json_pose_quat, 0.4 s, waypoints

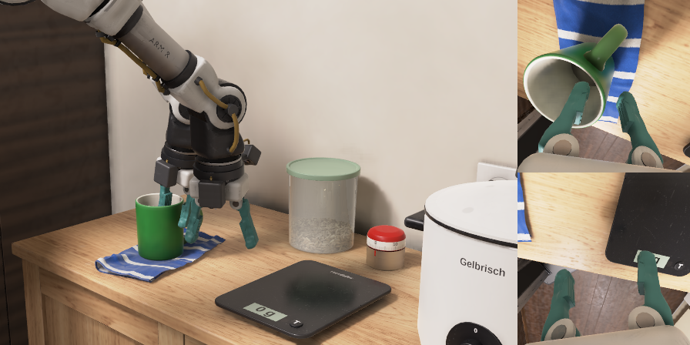R 531 34 104, 3 9 -100, 96 -29 0, 72. L 456 209 82, -15 14 -98, 73 -65 -21, 32. Camera 533 -978 468, 5 96 -26, 100 -5 1
{"right": {"position": [0.531, 0.034, 0.104], "rotation": [0.026, -0.802, -0.596, -0.037], "gripper": 0.072}, "left": {"position": [0.456, 0.209, 0.082], "rotation": [0.096, -0.908, -0.406, 0.041], "gripper": 0.032}}

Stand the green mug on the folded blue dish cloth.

{"left": {"position": [0.456, 0.209, 0.090], "gripper": 0.038}}
